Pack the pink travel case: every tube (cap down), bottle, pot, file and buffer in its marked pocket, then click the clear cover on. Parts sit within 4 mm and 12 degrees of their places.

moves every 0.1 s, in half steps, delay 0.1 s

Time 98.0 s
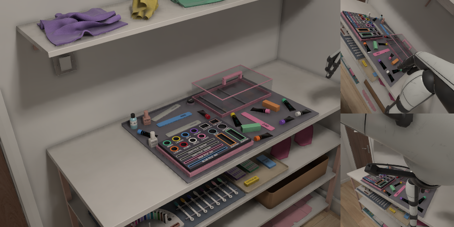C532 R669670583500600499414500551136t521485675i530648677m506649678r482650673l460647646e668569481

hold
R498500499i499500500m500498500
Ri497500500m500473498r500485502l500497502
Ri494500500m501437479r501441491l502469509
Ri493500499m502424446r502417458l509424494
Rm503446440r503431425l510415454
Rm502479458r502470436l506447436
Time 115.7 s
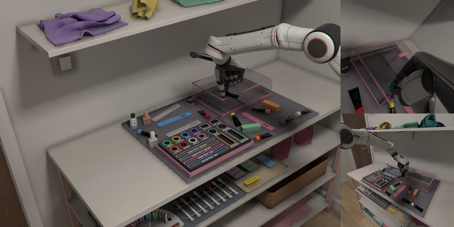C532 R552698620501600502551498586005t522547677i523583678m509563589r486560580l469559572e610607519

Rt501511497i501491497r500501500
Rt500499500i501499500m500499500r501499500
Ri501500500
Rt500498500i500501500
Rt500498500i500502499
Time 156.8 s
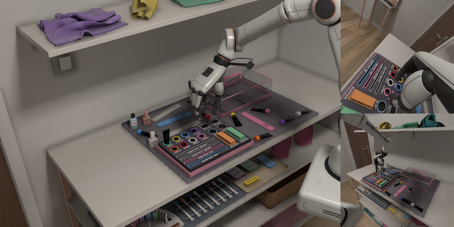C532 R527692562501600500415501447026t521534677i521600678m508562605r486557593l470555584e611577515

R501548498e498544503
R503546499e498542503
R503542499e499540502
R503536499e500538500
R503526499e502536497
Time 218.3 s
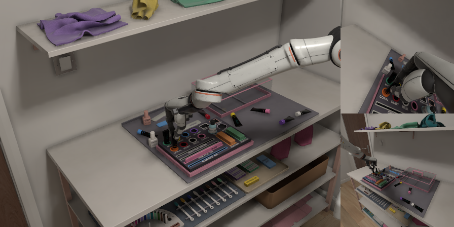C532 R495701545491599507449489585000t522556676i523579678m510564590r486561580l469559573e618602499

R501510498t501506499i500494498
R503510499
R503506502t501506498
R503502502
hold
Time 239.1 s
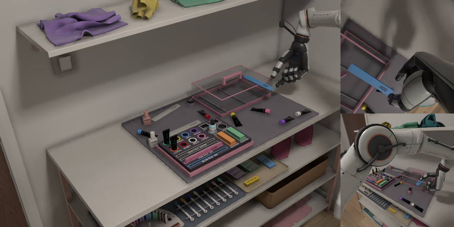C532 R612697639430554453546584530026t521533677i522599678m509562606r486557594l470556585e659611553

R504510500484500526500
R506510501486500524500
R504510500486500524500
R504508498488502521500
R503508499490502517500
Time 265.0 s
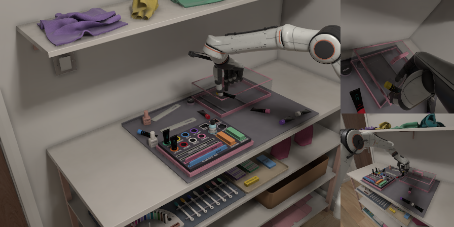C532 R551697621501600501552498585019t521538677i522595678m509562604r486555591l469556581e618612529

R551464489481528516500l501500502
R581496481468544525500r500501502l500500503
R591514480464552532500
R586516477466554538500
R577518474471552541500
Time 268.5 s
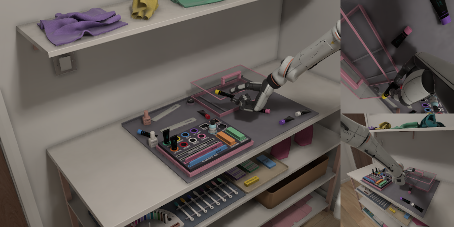C532 R561702614413517546515598492005t522549677i524589678m507562606r486557594l469556584e652591518

Rt499504500i500495500
Rt500504500i501494500
Rt500504500i501494500
Rt500504500i501494499
Rt500504500i500493499
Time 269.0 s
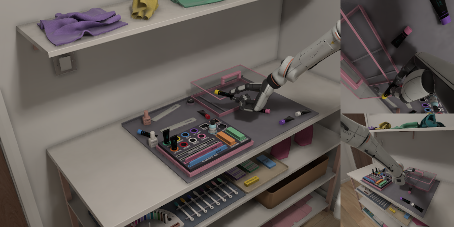C532 R561702614413517546515598492000t521555677i525581679m507562606r486557594l469556584e652591518

Rt500504500
Rt500500499i499499500
Rt500505498i500495498m501500498r500501498l501500499
Rt501510496i501491496m501499495r500500496l501500496
Rt501509497i501492497r500500496
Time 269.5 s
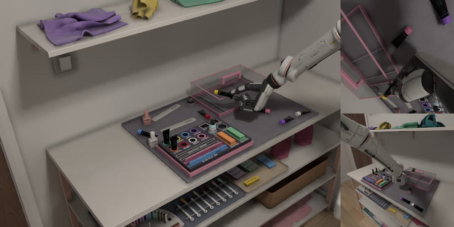C532 R561702615413517546515598492000t521557676i524577678m508562605r486557593l470556584e652591518

Rt501506498i500496498m501500495r500500496l501501496
R499498497m501500495r500500496l501501496
Rt501505499r500500496
Ri501494499m500500496r499501496l500501497
Rm500500496r499501496l500501497
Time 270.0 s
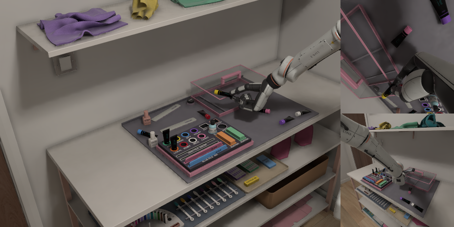C532 R561702614413517546515598492000t521558676i523578678m509562597r487557586l470557577e652591518

R503486499
R501470498i500495498m500501496r500501497l500501497
R493462496499490495500r500502498
R484468492497480489500m500501497
R480472495497476486500t501507498i501494498m500501498r499502499
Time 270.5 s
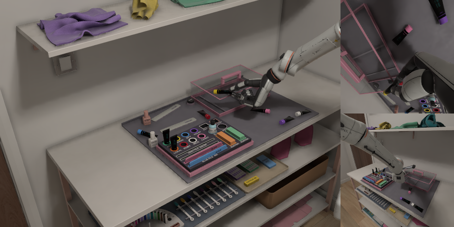C532 R559696613411520542518598492000t521557676i523577678m509563591r486559581l469559573e653590515

R475476492497468482500t501509497i502492497r499502499
R465482488498456476500t501510497i502491497r499502498
R455488485500448469500t501512496i502489496m500500499l500500499
R450488482502442466500t501514495i501488495r500501499
R447488480506440466500
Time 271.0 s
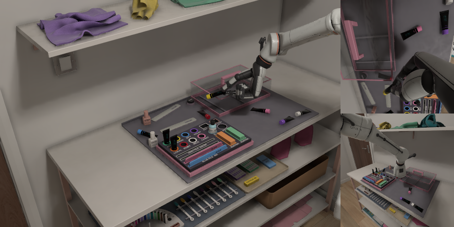C532 R550693608409541507541591502000t521558676i524577678m509564590r485561580l469559572e649592520

R443488478511440467500i502487495
R442488476514442469500
R441488474518442471500
R440490468521442473500
R441492462524442475500
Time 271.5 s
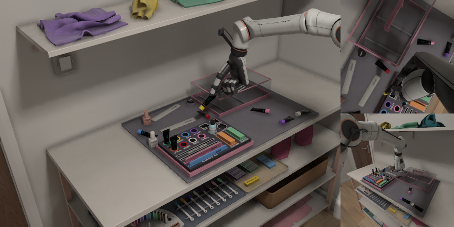C532 R537691601434569469556572540000t520558676i523577677m509564589r486561579l469559572e634602529

R441494458527444479500
R442496453531444484500
R444498450532444486500
R446500446534444490500
R448502443535446493500
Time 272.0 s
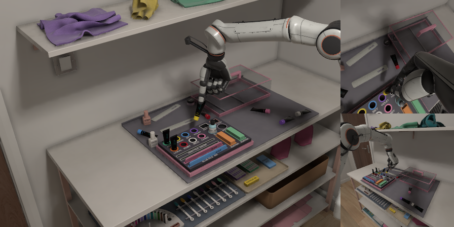C532 R523691589468588464534546582000t520558676i523577677m509564589r486561579l469559572e622607525

R450502439534446497500
R451502438536446503500
R453502439535448507500
R455504440533448511500
R456504441533448515500
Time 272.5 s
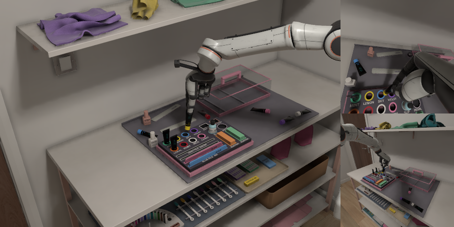C532 R510693574484597483486515598000t520558676i523577677m509564589r486561579l469559572e621602513

R461504444529450518500
R471502452523460516500
R482502468515474514500
R491502483506486509500
hold
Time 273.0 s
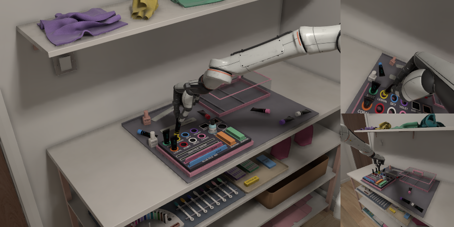C532 R500694562477597497451491587000t520558676i523577677m509564589r486561579l469559572e626598506

Rt501512496i502487496
Rt500508498i501492498m500500499
Rt500505498i501495498
Ri501495498m500500501
Rl501500501
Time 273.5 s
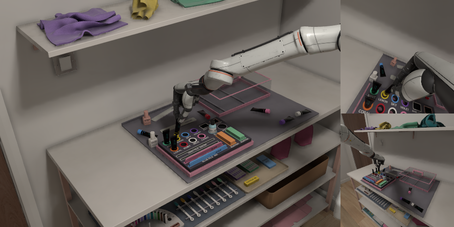C532 R500695562476597497450491586000t520558676i523577678m509564589r486561579l469559572e626597506

R503496502r500500501
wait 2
R503498499
hold
R501504498502502501500
R499512497506502501500
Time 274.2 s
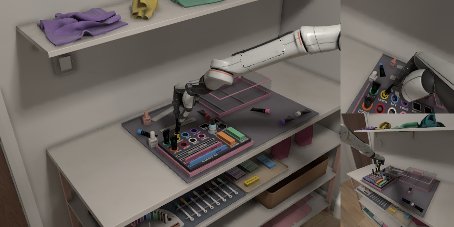C532 R501694562476597497451491586000t520558676i524577678m509564590r486561581l469559573e627597506

R502516497
R503512499
R502506501503500499500
R502502501505500496500
R498502499507500492500
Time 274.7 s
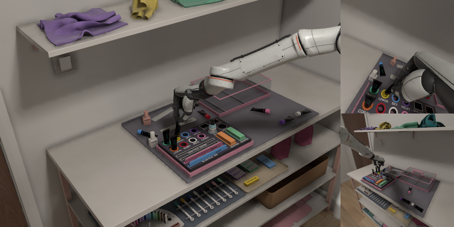C532 R500698562476597500451488586000t520558676i524577678m509564590r486561581l469559573e625598506

R497502498509500489500
R493504496509502485500
R489502491509500485500
R487504487512500484500
R488504488511500486500
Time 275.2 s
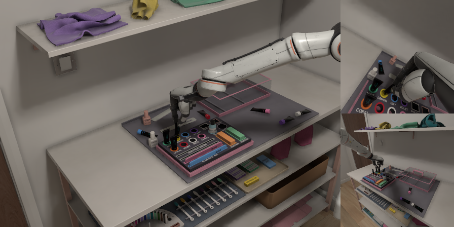C532 R499699562487599507450487586000t520558676i524577678m509564590r486561581l469559573e620601505

R492508490508500491500
R498510496505500496500
R501512498
R500510500
R502508501
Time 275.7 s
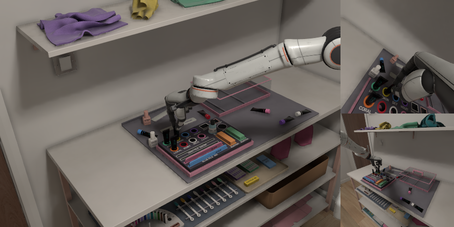C532 R497702560495599514449485585000t520558676i524577678m509564590r486561581l469559573e615604504

hold
Rt501506498i501493498
R503502499t501508498i501492497r500500499
Ri501491497
Rt500503499i500496499
